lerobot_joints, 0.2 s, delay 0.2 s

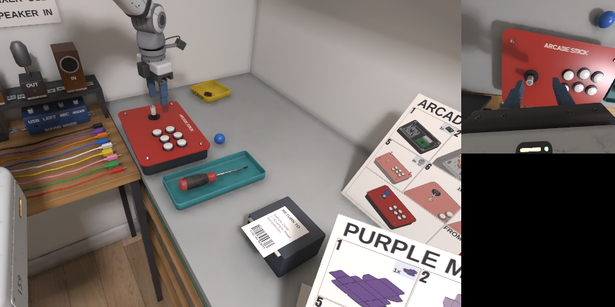R joints -43 50 83 0 47 -152, 521 428 124, 1 1 -100, 26 -97 -1, 52. Torso joints 570. Base. Camera 319 -346 554, 40 66 -63, 88 -48 6
{"j1.pos": -42.8, "j2.pos": 49.7, "j3.pos": 82.8, "j4.pos": 0.2, "j5.pos": 46.9, "j6.pos": -152.1, "grip.pos": 47, "t1.pos": 570.1, "forward.pos": 0.0, "left.pos": 0.0, "turn_left.pos": 0.0}

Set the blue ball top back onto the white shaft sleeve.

{"j1.pos": -34.2, "j2.pos": 53.0, "j3.pos": 79.4, "j4.pos": 0.3, "j5.pos": 47.3, "j6.pos": -158.1, "grip.pos": 47, "t1.pos": 570.2, "forward.pos": -0.2, "left.pos": 0.0, "turn_left.pos": 0.0}
